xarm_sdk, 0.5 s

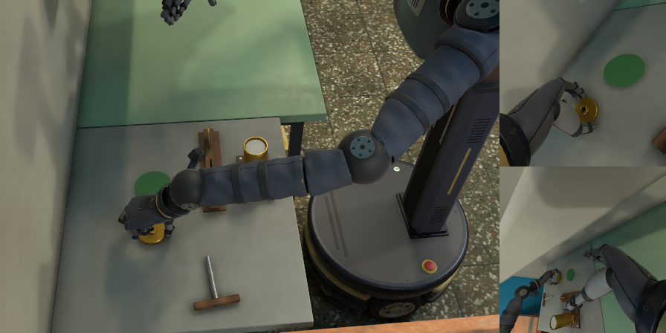R 600 -81 254, 7 96 -28, 91 -18 -38, 96, tips 15 -12 123, 21 106 124, 4 106 125, -13 107 122, -28 104 102. L 714 339 15, 0 0 -100, -94 34 0, 52, tips 15 -11 124, 24 -78 125, 7 -78 125, -10 -40 59, -21 -40 54. Camera 593 1014 1057, -8 -62 -78, -99 11 1
right.set_servo_cartesian([600.5, -81.4, 253.6, -127.1, -61.8, 29.5])
right.set_gripper_position(850)
right.move_thumb(14.9, -12.0, 123.1)
right.move_index(21.1, 105.6, 124.2)
right.move_middle(3.9, 106.3, 125.3)
right.move_ring(-12.5, 106.7, 121.6)
right.move_little(-28.1, 104.3, 102.2)
left.set_servo_cartesian([714.2, 339.2, 14.5, 179.8, 0.1, -110.0])
left.set_gripper_position(457)
left.move_thumb(15.1, -11.5, 124.5)
left.move_index(23.9, -77.8, 125.3)
left.move_middle(6.6, -78.4, 125.0)
left.move_ring(-9.5, -39.9, 59.1)
left.move_little(-21.2, -40.1, 53.8)

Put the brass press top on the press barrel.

right.set_servo_cartesian([600.7, -81.1, 253.5, -127.2, -61.8, 29.5])
left.set_servo_cartesian([705.3, 336.1, 39.4, 179.5, 0.1, -107.0])
left.set_gripper_position(320)
left.move_thumb(16.1, -34.1, 121.3)
left.move_index(22.7, -65.5, 123.4)
left.move_middle(6.3, -66.5, 122.2)
left.move_ring(-10.5, -41.6, 56.5)
left.move_little(-21.4, -41.8, 50.7)
